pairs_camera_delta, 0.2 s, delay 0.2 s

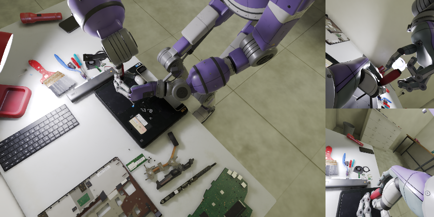R -142 -141 764, -8 48 87, -10 -87 48, 40, tips 15 19 124, 24 75 125, 6 74 125, -10 40 66. L -153 -113 812, -80 -56 24, 60 -67 45, 10, tips 16 -30 125, 21 -54 126, 4 -55 125, -10 -34 99. Base. Camera 788, 8 -45 -89

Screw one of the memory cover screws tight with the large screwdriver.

R: position x=+2 y=+3 z=+0 rotation rx=-0.1 ry=+0.0 rz=+0.0 grip=-15 thumb thumb_x=+0 thumb_y=+9 thumb_z=+0 index index_x=+0 index_y=-10 index_z=+0 middle middle_x=+0 middle_y=-9 middle_z=+0 | L: position x=+0 y=+0 z=+0 rotation rx=+0.1 ry=-0.1 rz=+0.0 grip=+1 index index_x=+0 index_y=+0 index_z=+0 middle middle_x=+0 middle_y=+0 middle_z=+0 ring ring_x=+0 ring_y=+0 ring_z=+0 | base forward=+0 left=+0 turn_left=+0.0
